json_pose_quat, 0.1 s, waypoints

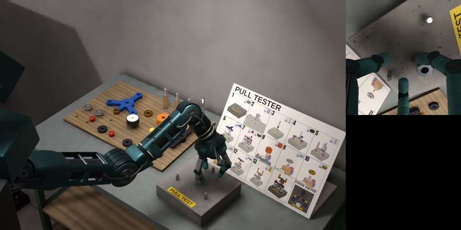R 478 -445 101, 0 0 -100, 2 100 0, 48, tips 0 -32 152, 28 16 152, -28 16 153. Base. Camera -740 -588 1271, 78 17 -61, 20 -98 -1
{"arm": {"position": [0.478, -0.445, 0.101], "rotation": [0.001, -0.011, -1.000, 0.000], "gripper": 0.048, "thumb": [0.000, -0.032, 0.152], "index": [0.028, 0.016, 0.152], "middle": [-0.028, 0.016, 0.153]}, "base": [0.000, 0.000, 0.000]}

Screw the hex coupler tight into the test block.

{"arm": {"position": [0.474, -0.437, 0.101], "rotation": [0.000, -0.013, -1.000, -0.001], "gripper": 0.050, "thumb": [0.000, -0.032, 0.153], "index": [0.031, 0.018, 0.153], "middle": [-0.027, 0.016, 0.153]}, "base": [0.000, 0.000, 0.001]}
